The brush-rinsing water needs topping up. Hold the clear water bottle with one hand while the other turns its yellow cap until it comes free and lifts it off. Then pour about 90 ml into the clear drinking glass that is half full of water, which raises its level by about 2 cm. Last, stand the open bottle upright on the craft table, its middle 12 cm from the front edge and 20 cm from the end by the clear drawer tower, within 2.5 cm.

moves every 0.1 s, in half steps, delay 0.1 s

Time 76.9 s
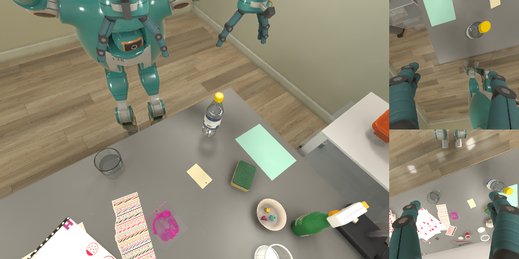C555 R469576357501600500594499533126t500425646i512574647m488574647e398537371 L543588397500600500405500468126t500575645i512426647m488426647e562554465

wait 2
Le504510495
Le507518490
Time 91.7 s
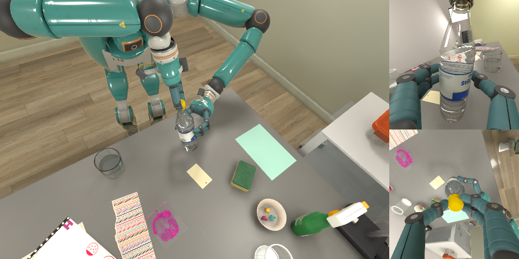C555 R497609348523597489467519593021t500482645i512519646m488521647e410564360 L506642346458500409413526541052t500537645i512469646m488468646e568599447

R502496501477406510500e503502500
R502498501483426510500
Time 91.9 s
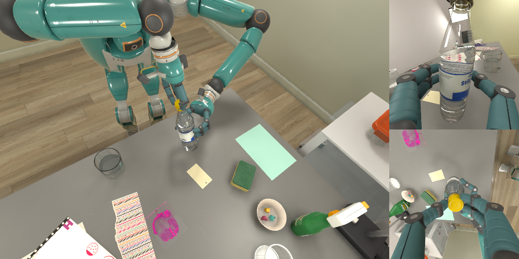C555 R498609348524596489436524573021t500482645i512519646m488521647e410564360 L506642346458500409413526541052t500537645i512469646m488468646e568599447

R500496503488450506500
R499498502492466504500
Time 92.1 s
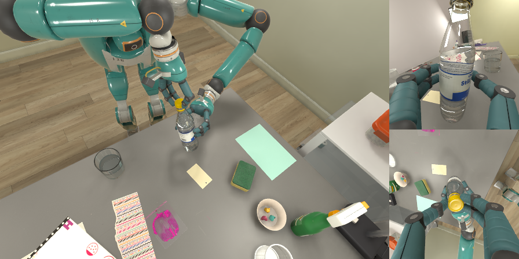C555 R498608348524597489420526554021t500482645i512519646m488521647e410564360 L506642346458500409413526541052t500537645i512469646m488468646e568599447

R499496502493474502500
R500498500496486502500
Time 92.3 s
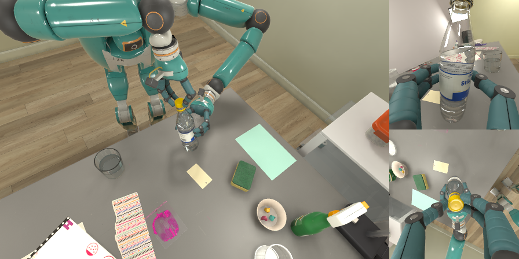C555 R498608348524597489414526543021t500482645i512519646m488521647e410564360 L506642346457500409413526541052t500537645i512469646m488468646e568599447

R500498500
hold
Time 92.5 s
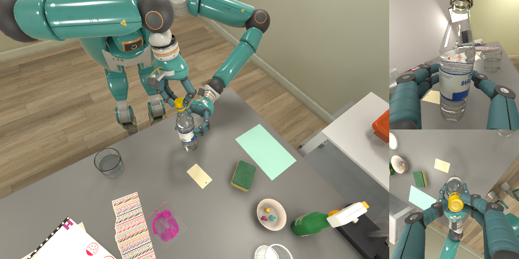C555 R498608348524597489412526539021t500482645i512519646m488521647e410564360 L506642346457500409413526541052t500537645i512469646m488468646e568599447

hold
R494490501t500522490i500483494m500480492 Lt500483496i500512497m500513497
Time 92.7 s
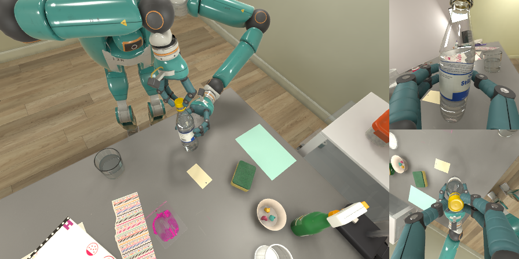C555 R498608348524597489412526539021t500482645i512519646m488521647e411564360 L506642346457500409413526541052t500537645i512469646m488468646e568599447

R486478499t500520492i500485495m500482494 Lt500484497m500512497
R464470491502504501500t500518493i500487495m500484494 Lt500485498i500511498m500511498
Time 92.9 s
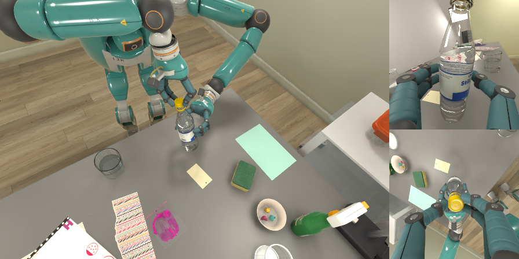C555 R497606348524596489412526539021t500482645i512519646m488521647e409563359 L506642346457500409413526541052t500537645i512469646m488468646e568599447

R439474478504510505500t500516494i500488496m500485495e454478491 Li500510498
R418490466505514506500t500516494i500489496 L496498495t500486498m500510498
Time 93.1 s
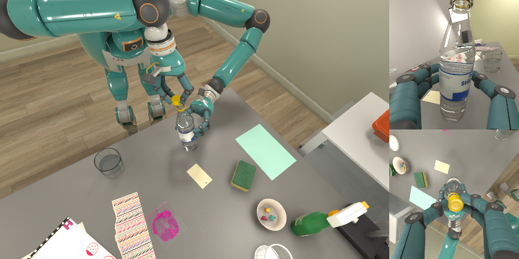C555 R492603347523597489412525541021t500482645i512519646m488521647e405561358 L506642346457500409413526541052t500538645i512469646m488468646e568599447

R406508459505516506500t500515494m500486495 L493498490498502496500
R404524455505516506500i500490497 L485498481495502494500i500509498
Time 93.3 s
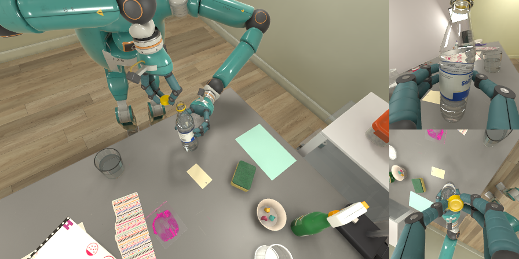C555 R483603343520597489414522547022t500481645i512519646m488521647e396562356 L506642345457500410413526541052t500538646i512469646m488468646e567599446

R405532453505516506500t500514495m500487496e422518481 L479498471494504491500
R406540451505514506500e424518485 L472498461491506488500e486508459
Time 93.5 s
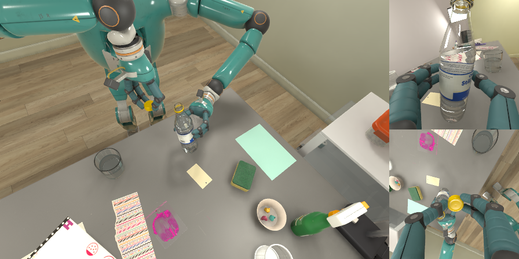C555 R472606338517598490417520552022t500481645i512519646m488521647e388564354 L504642343456499410414530542052t500538646i512469646m488468646e567600444

R408544453506512505500i500491497e428520488 L467498450491506486500
R411548455506512505500e428524493 L462500444491506486500
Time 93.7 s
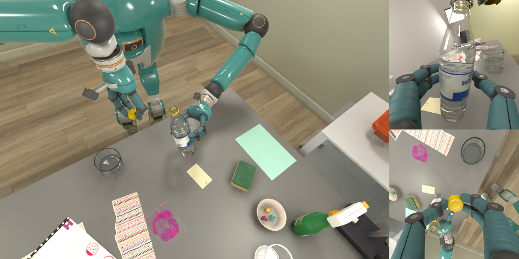C555 R462610333515599491419517557022t500481646i512519646m488521647e379566352 L501642338454498411417535543053t500538646i512469646m488468646e564601438

R413552456504512505500m500488496e432522496 L462498441489506484500
R415554456504512505500t500513495 L460496440489506484500
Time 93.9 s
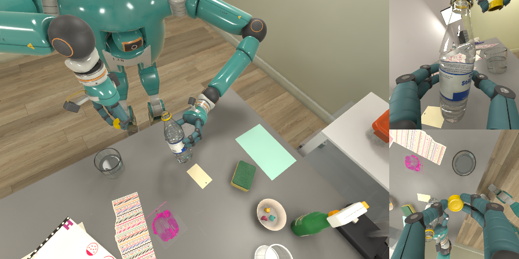C555 R452616328513599493422515561022t500481646i512519646m488521647e372568352 L497642331452498412420541543053t500538646i512469646m488468646e561603432

R417556457504512505500 L462496441489506484500
R417560457504510505500 L462498441489506484500
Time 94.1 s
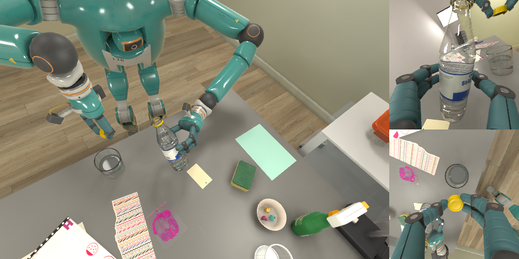C555 R443622323511599493425512564022t500481646i512519646m488521647e365572352 L492642325449497414424548543053t500538646i512469646m488468646e558605426

R420562460504510505500 L462498441489506484500
R423566459504512505500 L462498441489506484500t500486497m500509498
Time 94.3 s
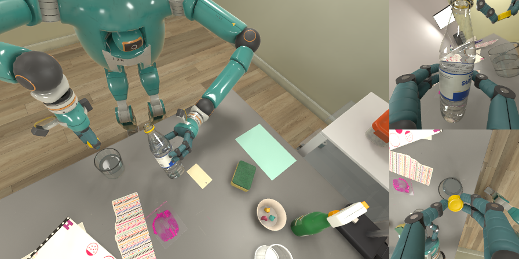C555 R434628318509599494427510567022t500481646i512519646m488521647e360575352 L488642318447497415428554543053t500538646i512469646m488468646e554607421

R425570460504514505500e466522505 L462498441489508484500
R428574463505516506500 L459500441489508482500
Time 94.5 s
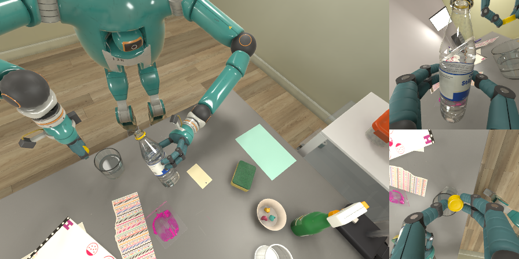C555 R426636314506600496430508571022t500481646i512519646m488521647e356578353 L484642312444497417432560543053t500538646i512469646m488468646e549607415

R432578464505516506500 L459498441489508482500
R443582469505516506500 L460496447487508480500e444490448
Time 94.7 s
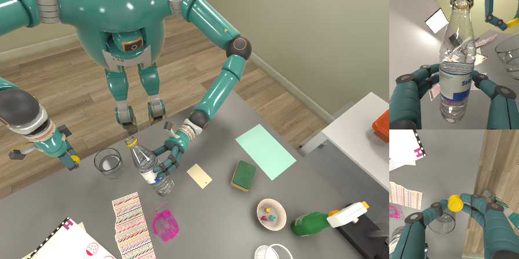C555 R418644310504600498434504575022t500481646i512519646m488521647e354581353 L479642305441497419438566542053t500539645i512469646m488469646e543607409

R451584475504516508500 L462498454486508479500e445490453
R469576484 L465498463486508479500e452492464
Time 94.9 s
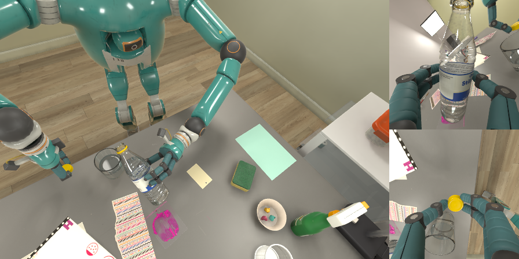C555 R412653307501600499439501579022t500481646i512519646m488521647e353585353 L475642300438498421445573541053t500539645i512469646m488469646e537606404

R483564492 L473500477489506482500
R492542497500500500500 L480496490489506484500
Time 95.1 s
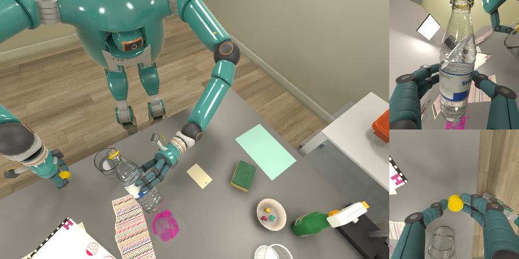C555 R409661305500600500441500581022t500481646i512519646m488521647e354588352 L471642296436498423452579539053t500539645i512469646m488469646e533606401

R497526500 L484498498491504488500
R502514501 L492498501494502491500
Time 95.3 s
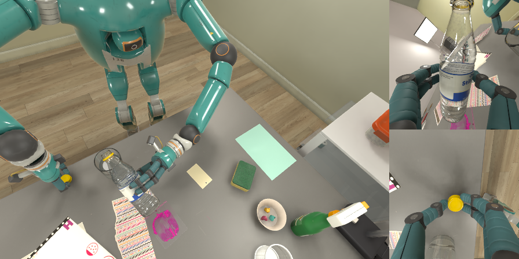C555 R408665305500600500441500581022t500481646i512519646m488521647e354590352 L469642296434499425457583537053t500539645i512469646m488469646e532605400

R502508501 L495500504496502495500
hold
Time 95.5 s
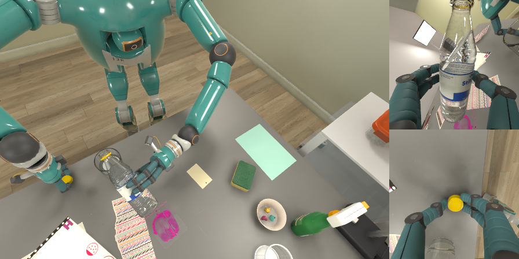C555 R409667305500600500441500581022t500481646i512519646m488521647e354591352 L468642296433500425460584536053t500539645i512469646m488469646e532605400

R500502500
hold
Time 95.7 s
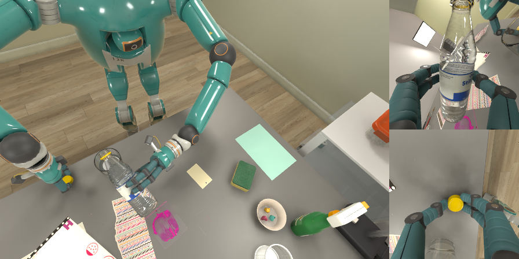C555 R409667305500600500441500581022t500481646i512519646m488521647e354591352 L468642296433500426460585535053t500539645i512469646m488469646e532605400

hold
Rt500510497i500493498m500490497 L500500500496500495500
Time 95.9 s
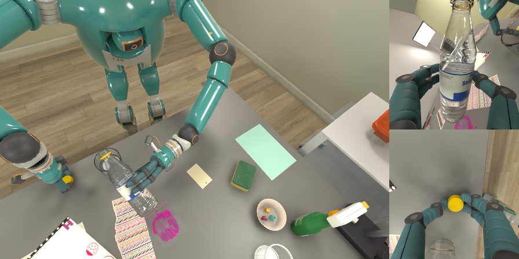C555 R409667305500600500441500581022t500481645i512519646m488521647e354591352 L468642296433500426460585535053t500539645i512469646m488469646e532605400

Rt500503499i500498499m500497499 L500502500491500488500
Rt500499500i500501500m500501500 L500506500485500484500
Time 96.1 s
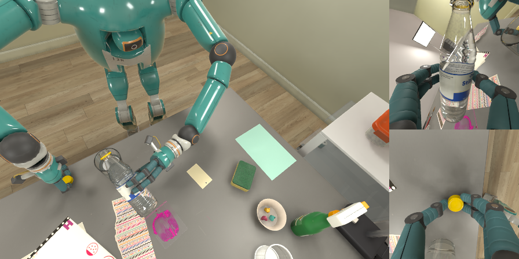C555 R409667305500600500441500581022t500481646i512520646m488521647e354591352 L468642296433500426463586534053t500539645i512469646m488469646e532605400

R500500500t500498500i500502500m500502500 L500512500482500481500
R500494500t500497500i500503500m500503500 L501516498480500480500
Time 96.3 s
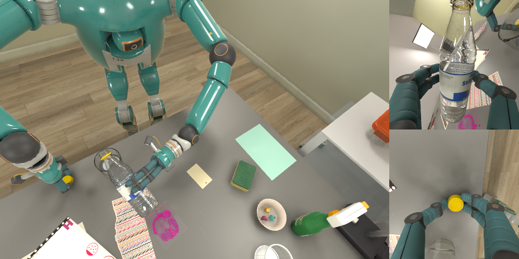C555 R409667305500600500441500581025t500480646i512521647m488523647e354591352 L468644296433500426468591528053t500539645i512469646m488469646e531607400

R499486502t500496500i500504500m500504500 L502514497481500478500
R500472503t500487500i500513500m500512500 L502510497483500480500
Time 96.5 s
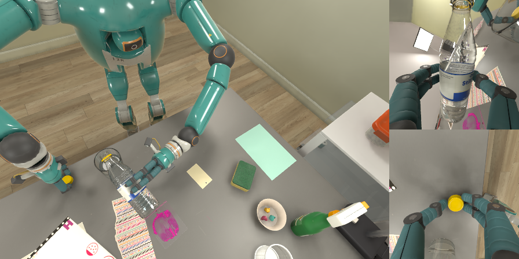C555 R408666305500600500441500581028t500478646i512523647m488524647e354590352 L468646296433500426476595522053t500539645i512469646m488469646e530608400

R499462504i500510500m500510500 L502502497485500484500
R498452509m500506500 L501494498487500488500
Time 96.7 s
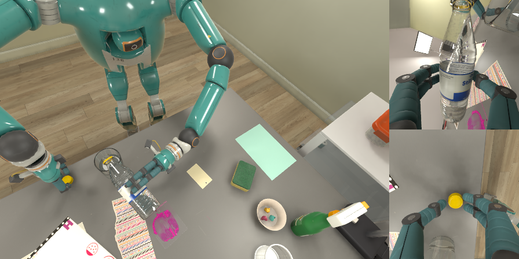C555 R409663305500600500441500581040t500472646i512529647m488530647e353588353 L468647295433500426483597516053t500539645i512469646m488469646e530609400

R496444515 L500486500490500490500
R494442521 L502486501492500491500
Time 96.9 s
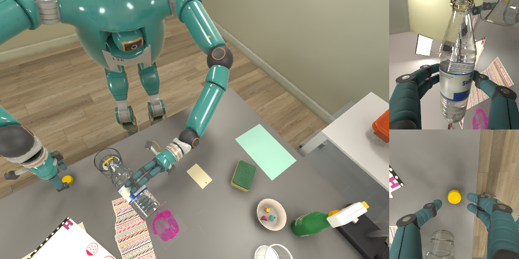C555 R408657306500600500441500581049t500467646i512533647m488534647e351585353 L468646295433500426487598512053t500539645i512469646m488469646e530609400

R492448527e479466511 L499486502493500492500
R494458531 L499492502495500494500
